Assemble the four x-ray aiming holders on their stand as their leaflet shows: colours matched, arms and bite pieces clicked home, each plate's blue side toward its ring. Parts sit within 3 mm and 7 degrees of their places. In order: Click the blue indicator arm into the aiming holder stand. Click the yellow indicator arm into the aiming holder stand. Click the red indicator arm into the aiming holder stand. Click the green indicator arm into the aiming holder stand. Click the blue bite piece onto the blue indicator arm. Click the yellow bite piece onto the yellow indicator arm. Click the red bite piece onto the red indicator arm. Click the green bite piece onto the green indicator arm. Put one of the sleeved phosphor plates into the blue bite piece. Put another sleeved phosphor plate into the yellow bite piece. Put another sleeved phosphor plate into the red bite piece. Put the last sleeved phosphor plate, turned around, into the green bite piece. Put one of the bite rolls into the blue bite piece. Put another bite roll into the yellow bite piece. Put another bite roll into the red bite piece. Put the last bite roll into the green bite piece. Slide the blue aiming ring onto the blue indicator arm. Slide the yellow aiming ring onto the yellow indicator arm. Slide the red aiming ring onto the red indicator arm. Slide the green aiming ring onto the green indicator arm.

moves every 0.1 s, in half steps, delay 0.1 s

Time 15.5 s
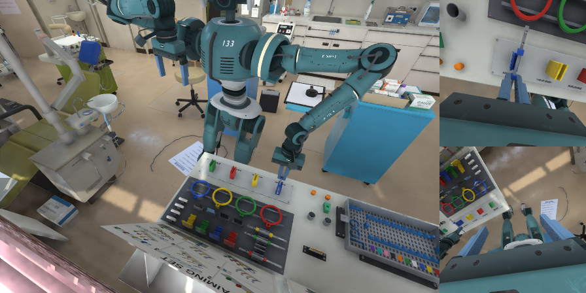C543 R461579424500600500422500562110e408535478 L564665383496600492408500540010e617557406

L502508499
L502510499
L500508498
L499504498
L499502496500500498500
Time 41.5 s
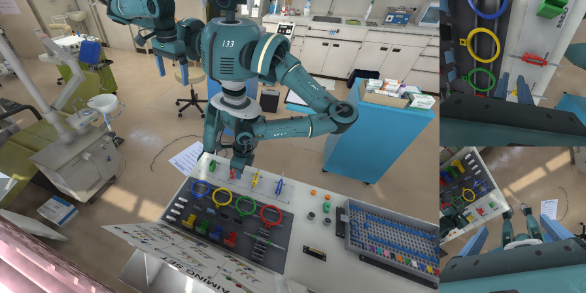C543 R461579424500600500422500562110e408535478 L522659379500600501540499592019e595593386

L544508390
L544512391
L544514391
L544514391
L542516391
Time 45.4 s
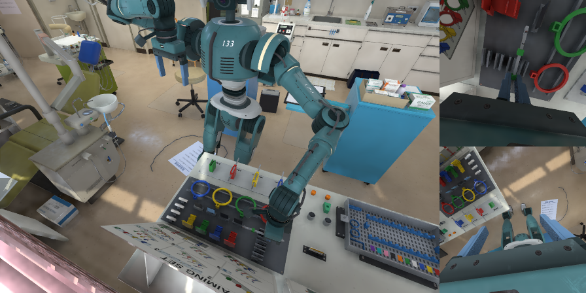C543 R461579424500600500422500562110e408535478 L541667326499600500533500594010e587595382

L454470583498460501500
L449476594500454502500
L446480600499450504500
L444484599499448504500
L443490601499444504500
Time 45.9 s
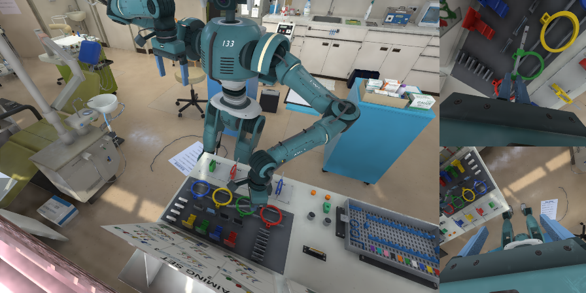C543 R461579424500600500422500562110e408535478 L529660350499600497494503600010e595591385

L443492601499444504500
L444494599499444504500
L444496599499442506500e473526491
L445500602499442506500
L446500600499446506500
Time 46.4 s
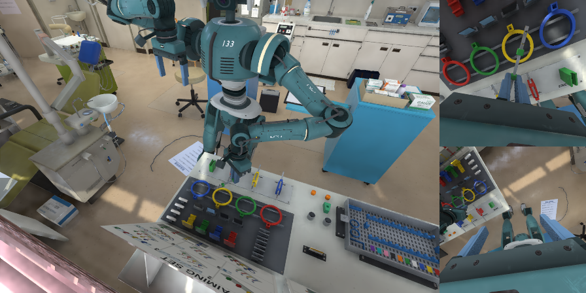C543 R461579424500600500422500562110e408535478 L514658377498600494445504583010e592596385

L446504600500448506500
L446508598500450506500
L450514593501458504500
L455518581501466504500
L466520560499474504500
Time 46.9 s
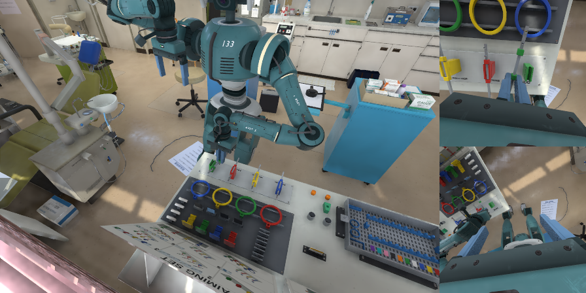C543 R461579424500600500422500562110e408535478 L501660403497600492415501552010e576611385

L477522542500482502500
L485518525500488500500
L492510515500494500500
L496506507
hold
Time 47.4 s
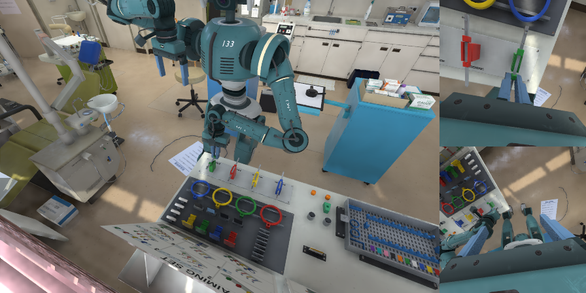C543 R461579424500600500422500562110e408535478 L496664412497599491409501541010e567620389

L500500502500498500500
hold
L500500500
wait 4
L500504500
L500506500
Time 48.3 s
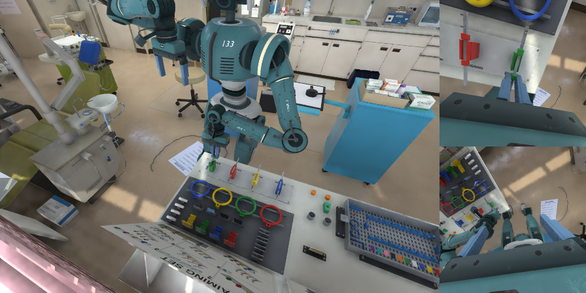C543 R461579424500600500422500562110e408535478 L496665412497599491408501540010e567621389

L500508500
L500508500
L499506498
L499504496
L499504496504500499500
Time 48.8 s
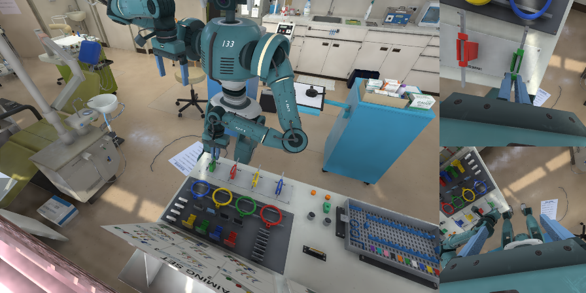C543 R461579424500600500422500562110e408535478 L496667412497599491408501540010e567621389

L500504500511500497500
L500504500514500495500
L498506500512500495512
L500504500507500498500
hold
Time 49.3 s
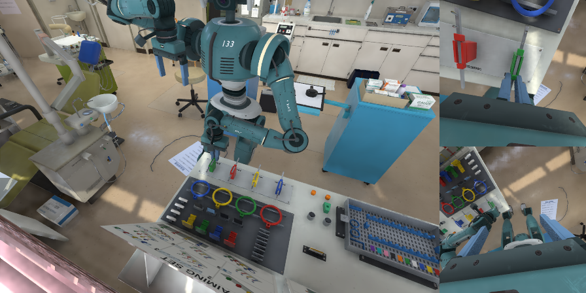C543 R461579424500600500422500562110e408535478 L496668412500600499408500540011e567621389

hold
hold
hold
L500488500
L500476500500502500500
L499474498500514500500
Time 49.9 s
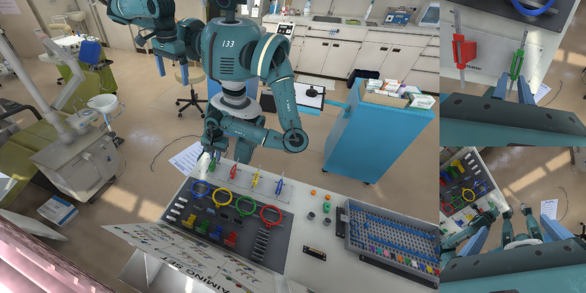C543 R461579424500600500422500562110e408535478 L496667412500600500408500540022e567621389

L497480495500532500519
L496488493500554500500e495474480
L495492488500572500500
L495496486500586498500
L495500486500592498500
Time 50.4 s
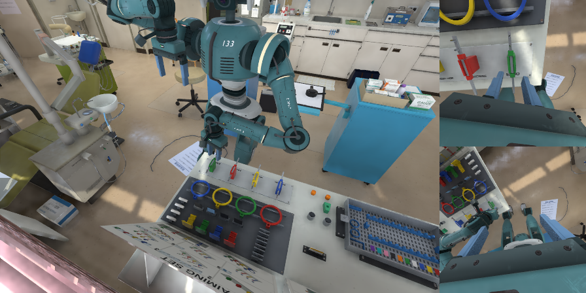C543 R461579424500600500422500562110e408535478 L495662410500600500430500571041e566615385

L493500486500594500500
L493500486500592500500
L495500488500588500500
L495502488500582500500
L496506491500564500500
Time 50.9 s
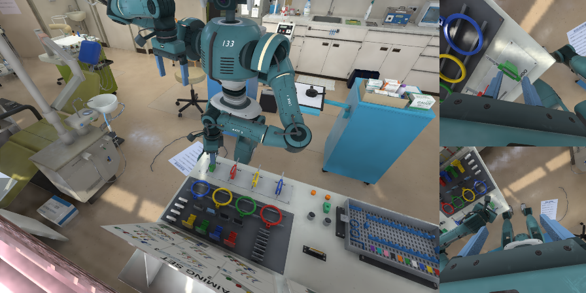C543 R461579424500600500422500562110e408535478 L494662406500600501506499600041e564609381

L498510493500542500500
L499516496500522500500
L500522498
L500522500
L500524502
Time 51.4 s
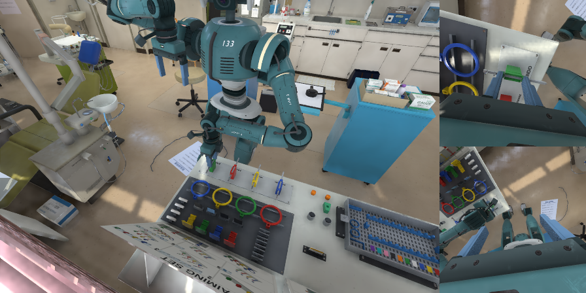C543 R461579425500600500422500562110e408535478 L493665405500600501540499592041e564608380

L500524502
hold
hold
hold
L500510502
L500496500
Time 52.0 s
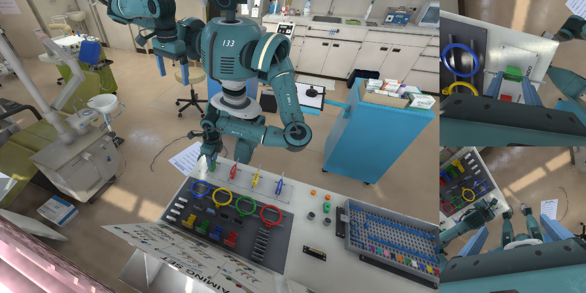C543 R461579425500600499422500562110e408535478 L493665405500600501540499592041e564608380

L500480492500496500500
L502466482500490500492
L504468460500480500500
L505478437500468502500
L508488411500452500500
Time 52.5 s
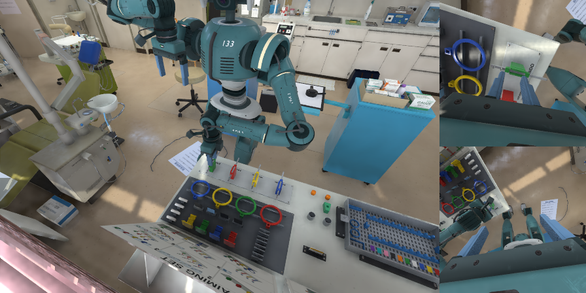C543 R461579425500600499422500562110e408535478 L493660401501600501533499594033e565606379

L510496395500440500500
L510500387500430500500e517482496
L510504385500424500500e509486496
L511504383498420500500e501492496
L510508385498420500500e490498498
